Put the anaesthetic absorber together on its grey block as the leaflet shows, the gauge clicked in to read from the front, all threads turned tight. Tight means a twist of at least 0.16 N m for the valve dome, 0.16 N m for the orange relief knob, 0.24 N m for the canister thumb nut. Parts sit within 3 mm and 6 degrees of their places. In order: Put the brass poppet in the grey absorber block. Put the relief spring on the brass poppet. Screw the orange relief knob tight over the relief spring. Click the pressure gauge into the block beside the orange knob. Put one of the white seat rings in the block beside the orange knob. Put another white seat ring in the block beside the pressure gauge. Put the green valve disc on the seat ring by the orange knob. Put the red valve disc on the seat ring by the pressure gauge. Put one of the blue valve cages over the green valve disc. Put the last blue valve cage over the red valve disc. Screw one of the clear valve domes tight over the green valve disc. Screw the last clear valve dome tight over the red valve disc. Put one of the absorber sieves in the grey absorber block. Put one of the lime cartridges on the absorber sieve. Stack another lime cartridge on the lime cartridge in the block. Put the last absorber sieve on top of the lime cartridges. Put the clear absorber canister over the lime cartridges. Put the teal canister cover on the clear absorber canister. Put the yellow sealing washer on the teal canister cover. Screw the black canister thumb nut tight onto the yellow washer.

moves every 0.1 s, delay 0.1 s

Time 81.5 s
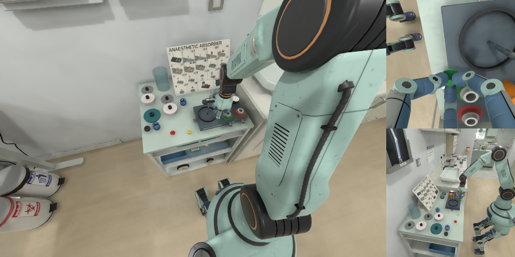C558 R540639363500600500533500594007t500488646i510505646m490505646e543517301 E480559

R538509534500497499500
R526514524
R514517513
R505512505
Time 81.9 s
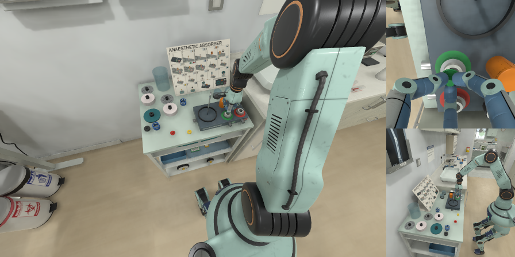C558 R552645374500600500531500595007t500488646i510505646m490505646e547523311 E480559

hold
hold
hold
R500504501
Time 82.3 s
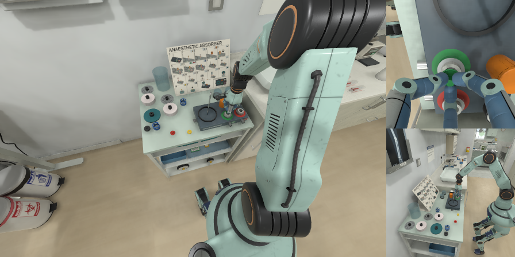C558 R553646374501600500531500595007t500488646i510505646m490505646e547524311 E480559

R501507501
R500508501501500499500
R500508500m510493494
R500505500500500500500
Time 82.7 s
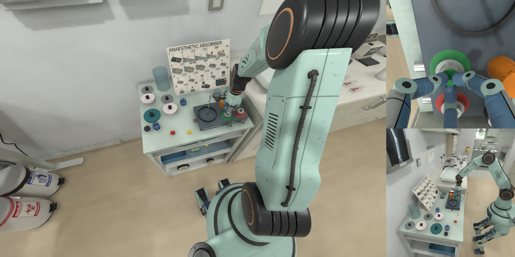C558 R553649374501600501531499595007t500488646i510505646m490505646e547525313 E480559

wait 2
Rt500506498i491496496m508496496
Rt500502500i497499499m503498499
Rt500499500i501500500m499500500
Rt500497500i503501500m497501500
Rt500495499i504502499m496502499
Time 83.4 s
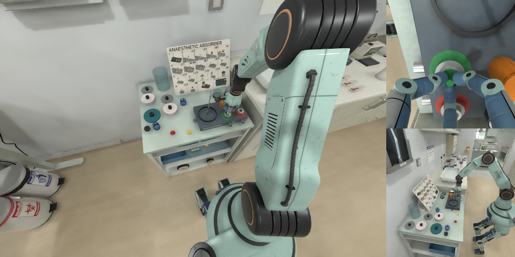C558 R553650374501600501531499595011t500486646i511506647m488506647e547525313 E480559

hold
Rt500499500i504502500m497502500
Rt500499501m498502501
R500498499t500498501i503502501m497502501
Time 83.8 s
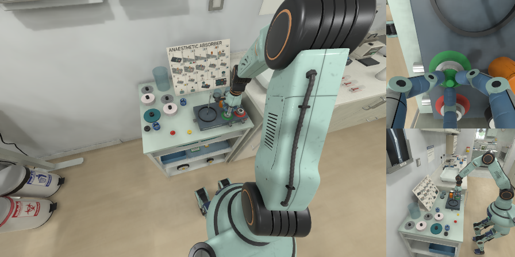C558 R553650374501600501531499595019t500482646i515508646m485508646e547525313 E480559

R499489498m498502500
R495480495i501501500
R482483482
R468493470
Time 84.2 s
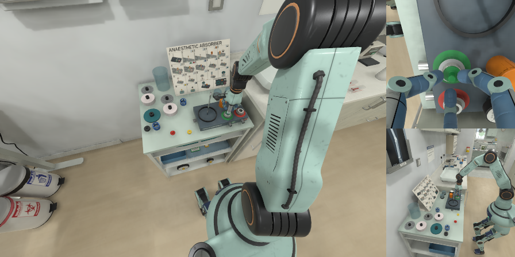C558 R549644371501600501531499595023t500481647i517510647m483510646e545521307 E480559

R458500466
R454503468
R452504473
R449504477499500501500
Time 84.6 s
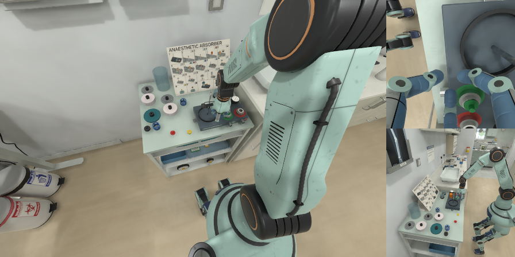C558 R529644357502600501531499595023t500480647i517510646m483510646e538517300 E480559

R448504482
R446505486
R444505491
R444505495
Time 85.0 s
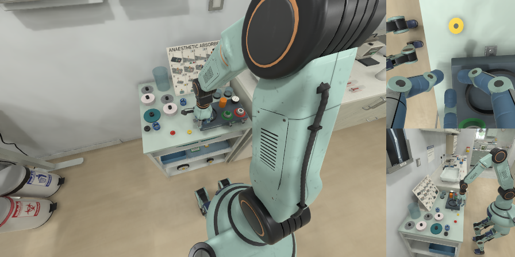C558 R505646350501600501531499595023t500480647i517510646m483510646e529518299 E480559

R444505497
R444505497
R444505498
R448506498
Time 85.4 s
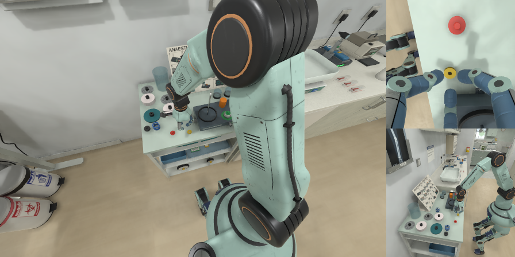C558 R480648349501600500531499595023t500480647i517510646m483510646e518524302 E480559

R463512499
R480516499
R492511500
R498504500
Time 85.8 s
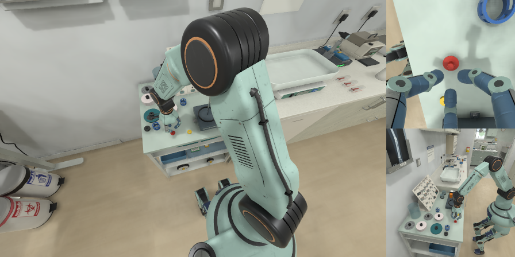C558 R470654348501600500531500595023t500480647i517510646m483510646e511529304 E480559

hold
R501500500500500501500
hold
R500500501
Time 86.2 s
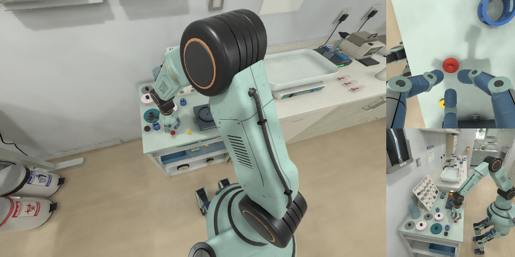C558 R470654348500600500531500595023t500480647i517510646m483510646e511529304 E480559

R500501501
R499506500
R499512499
R499516499
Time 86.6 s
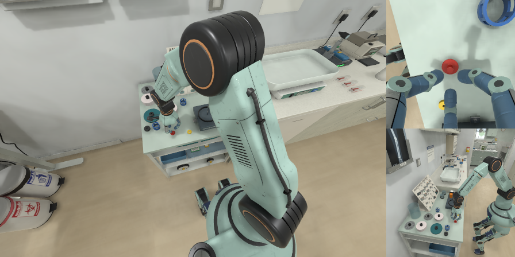C558 R469656348500600500531500595023t500480647i517510646m483510646e510530305 E480559

R500517500
R500515500
R500513500
R500507500
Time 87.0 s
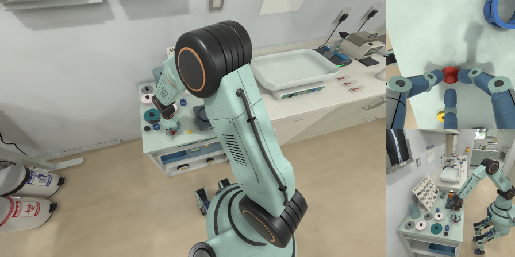C558 R469663348500600500531500595023t500480647i517510646m483510646e508534308 E480559

hold
hold
Rt500505500i496498500m504498500
hold
Rt500506500i496498500m504498500
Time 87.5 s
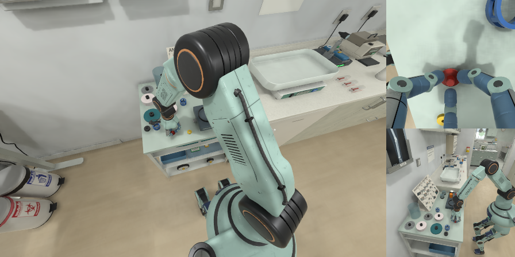C558 R469664348500600500531500595017t500484647i515508647m485508647e508534308 E480559

Rt500505500i496498500m504498500
Rt500505500i496498500m504498500
Rt500506500i496497500m504497500
Rt500502499i498499499m501499499
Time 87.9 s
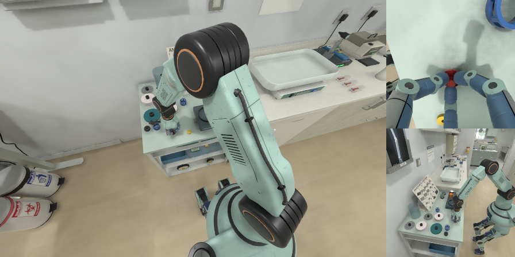C558 R469664348500600500531500595009t500489648i512507647m488507647e508534308 E480559

Rt500504497i494497496m506497496
Rt500507495i490494494m510494494
Rt500509495i489493493m511494493
Rm511494494
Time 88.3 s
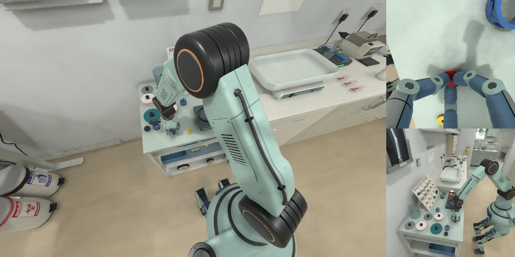C558 R469664348500600500531500595007t500490646i511506646m489506646e508534308 E480559

Rt500508496
hold
Ri489495494
hold
R502494500
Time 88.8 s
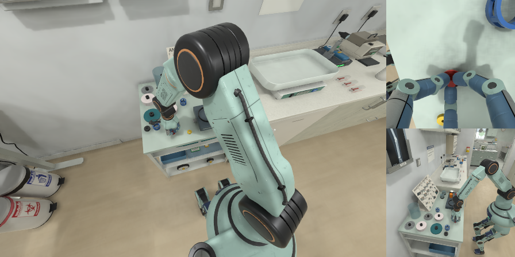C558 R469664348500600500531500595007t500490646i510506646m489506646e508534308 E480559

R505482500
R518476501
R538477502
R552479503
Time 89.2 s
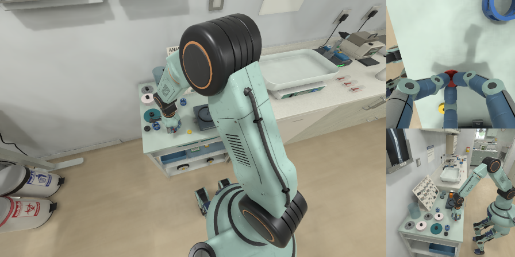C558 R475656348500600500531500595007t500490646i510506646m489506646e515527304 E480559

R557481504
R558483504
R558484505
R558485507
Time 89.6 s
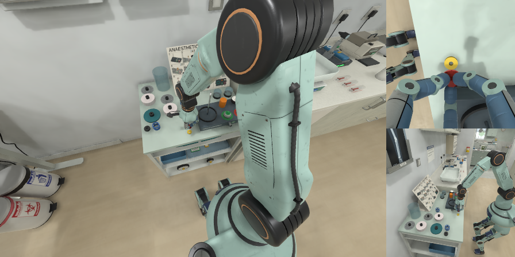C558 R500648350499600500531500595007t500490646i510506646m489506646e529518299 E480559

R559486509
R559487512
R559489515
R557492518
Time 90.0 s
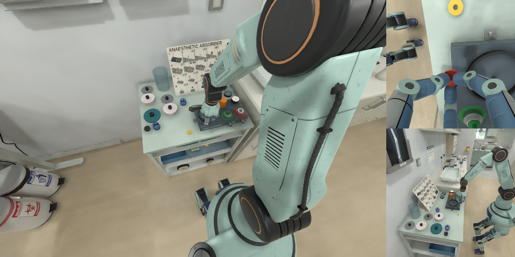C558 R526642355499600500531500595007t500490646i510506646m489506646e539515297 E480559

R556495523
R556498528
R553501531
R552503533
